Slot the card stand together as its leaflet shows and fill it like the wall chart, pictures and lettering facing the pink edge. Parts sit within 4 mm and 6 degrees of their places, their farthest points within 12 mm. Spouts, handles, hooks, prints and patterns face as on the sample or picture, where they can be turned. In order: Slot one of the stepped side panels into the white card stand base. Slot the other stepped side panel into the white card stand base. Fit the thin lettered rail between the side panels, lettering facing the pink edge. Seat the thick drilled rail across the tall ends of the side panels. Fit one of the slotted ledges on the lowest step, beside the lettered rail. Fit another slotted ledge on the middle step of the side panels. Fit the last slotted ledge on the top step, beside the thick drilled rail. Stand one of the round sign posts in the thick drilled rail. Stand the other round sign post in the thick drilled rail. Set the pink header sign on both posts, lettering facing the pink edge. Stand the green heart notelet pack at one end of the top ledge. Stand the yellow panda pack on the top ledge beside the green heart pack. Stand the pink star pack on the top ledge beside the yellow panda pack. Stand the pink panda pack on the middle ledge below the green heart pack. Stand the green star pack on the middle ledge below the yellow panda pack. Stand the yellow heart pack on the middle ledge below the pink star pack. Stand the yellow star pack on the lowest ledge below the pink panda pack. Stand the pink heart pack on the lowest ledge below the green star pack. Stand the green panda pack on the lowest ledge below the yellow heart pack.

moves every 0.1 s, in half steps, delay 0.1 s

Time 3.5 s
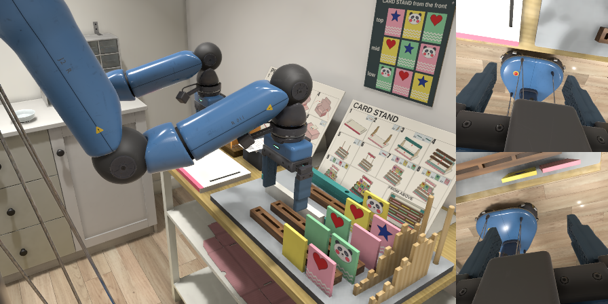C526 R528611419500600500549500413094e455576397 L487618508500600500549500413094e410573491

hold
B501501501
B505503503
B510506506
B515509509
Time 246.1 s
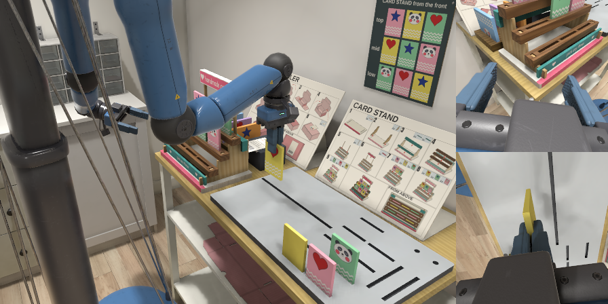C526 R532622494500600500585500552007e469581446 L420640591595525482477519405094e390580540

R411488563
R411490563502500501500
R411490563504500500500
R410488565506500500500
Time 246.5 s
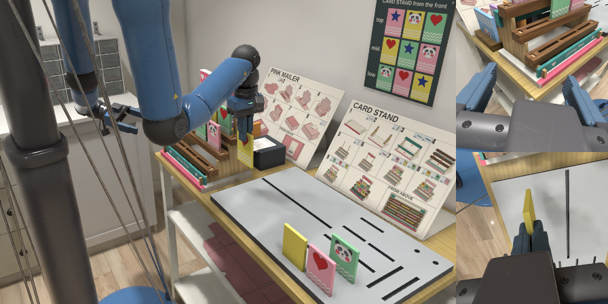C526 R510619509501600500585499552007e465581446 L420640591595525482477519405094e390580540

R411488568
R413488568504498501500
R413488568
R414488571
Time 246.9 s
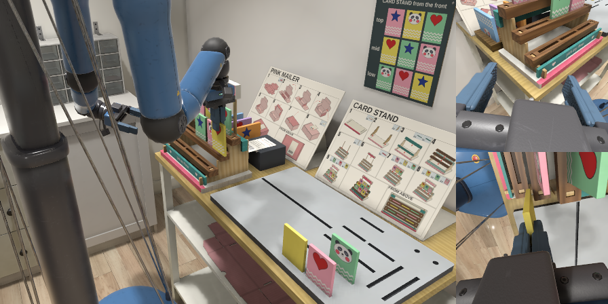C526 R490617524501600503585497553007e464581450 L420640591595525482477519405094e390580540

R417488574
R419488577501500503500
R423488581
R431488583499500502500
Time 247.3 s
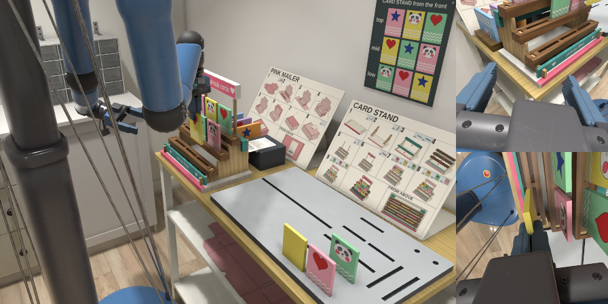C526 R472614539501600503585498553007e463579462 L420640591595525482477519405094e390580540

R443488592497500501500
R456492597496500500500
R481498599
R507506596499500502500
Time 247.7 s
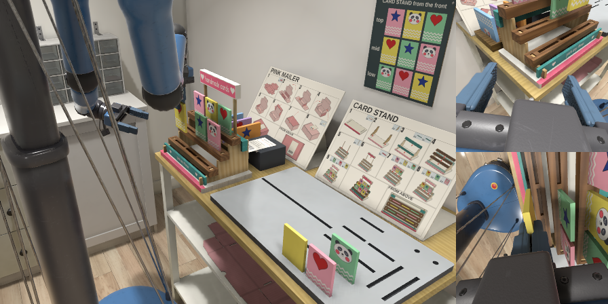C526 R459612559501600501585499553007e460572481 L420640591595525482477519405094e390580540

R529518579
R538530559
R530534534
R516530514
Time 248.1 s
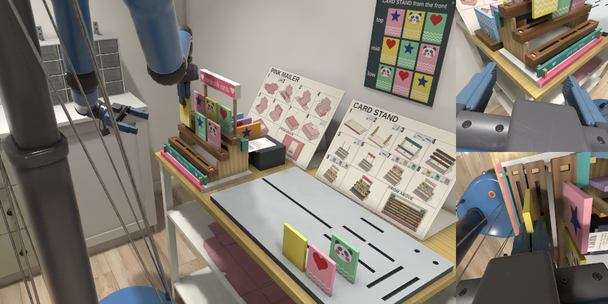C526 R462615575500600499585500553007e462561497 L419640591595525482477519405094e390580540

R506518502
hold
hold
R502500501
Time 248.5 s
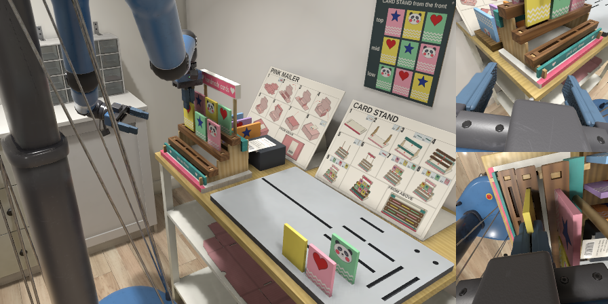C526 R465620579500600500585500553007e463560499 L420640591595525482477519405094e390580540

hold
hold
R500500500
R500502500
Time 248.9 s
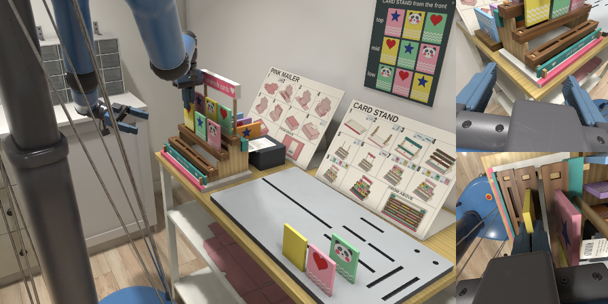C526 R465620579500600500585500553007e463560499 L420640591595525482477519405094e390580540

R501506498
R501508498
R500508500
R500508500
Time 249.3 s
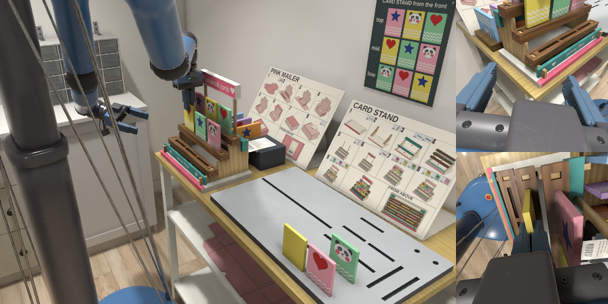C526 R465622579500600500585500553007e463560499 L420640591595525482477519405094e390580540

R500508500
R500508500
R500508500
R500508500
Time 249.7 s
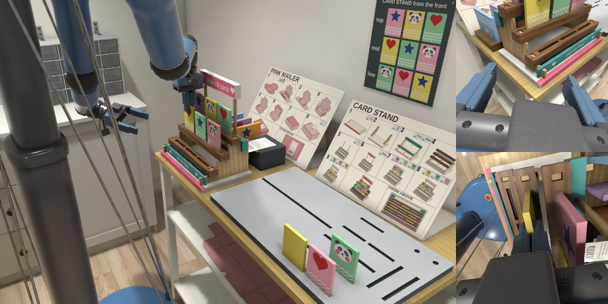C526 R465624579500600500585500553007e463560499 L420640591595525482477519405094e390580540

R500508500
R500508500
hold
hold
